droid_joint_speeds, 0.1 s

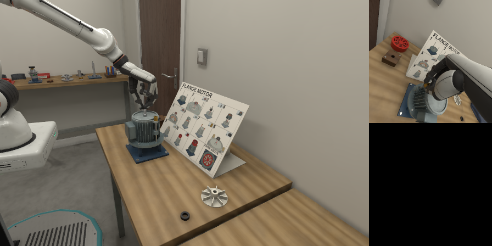R joints -1 -4 125 -17 26 1, 582 6 197, 2 -8 -100, 100 0 2, 0, tips 18 54 176, 35 78 178, 8 70 174, -14 61 79, -31 59 72. Torso joints 504. Base. Camera 459 -889 512, 30 86 -41, 95 -32 3

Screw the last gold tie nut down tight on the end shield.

[-0.17, 0.07, -0.10, -0.93, 0.36, 1.31, 1.00, 0.000, 0.000, 0.000, 0.000, 0.000, 0.000, 0.000, 0.000, 0.000, 0.000, 0.000, 0.000, 0.000, 0.000, 0.000, 0.000, 0.000, 0.000, 0.00]
